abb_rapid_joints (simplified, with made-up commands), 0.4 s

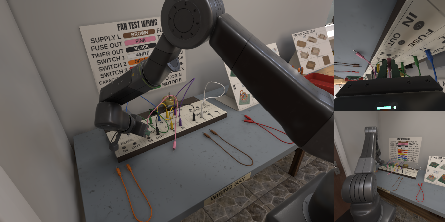R joints -33 62 57 133 -72 -67, 636 244 887, 34 -60 -72, 87 50 -1, 10. Torso joints 481. Base. Camera 29 431 1335, 78 -38 -49, -48 -88 -9
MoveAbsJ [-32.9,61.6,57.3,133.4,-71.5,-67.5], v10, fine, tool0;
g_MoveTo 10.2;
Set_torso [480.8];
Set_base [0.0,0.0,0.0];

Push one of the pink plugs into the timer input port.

MoveAbsJ [-32.7,63.2,57.1,133.5,-70.2,-66.7], v40, fine, tool0;
g_MoveTo 0.0;
Set_base [-0.1,0.1,0.0];
